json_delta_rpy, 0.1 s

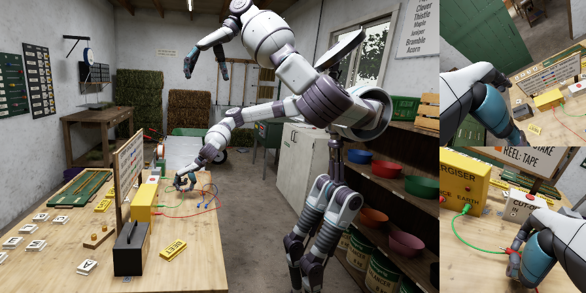R 749 -141 46, 7 18 -98, 94 -35 0, 0, tips 24 44 133, 27 69 137, 8 55 81. L 697 138 655, 0 0 -100, -100 0 0, 119, tips 21 14 152, 30 -130 154, 6 -130 154. Base. Camera 867 1074 643, -23 -94 -26, -97 23 6

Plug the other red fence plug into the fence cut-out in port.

{"right": {"position": {"x": 0.7, "y": -0.2, "z": 0.3}, "rotation": {"roll": 0.0, "pitch": 0.0, "yaw": -3.3}, "thumb": {"thumb_x": 1.0, "thumb_y": 1.0, "thumb_z": -1.0}, "index": {"index_x": 0.8, "index_y": -1.0, "index_z": -1.0}}}
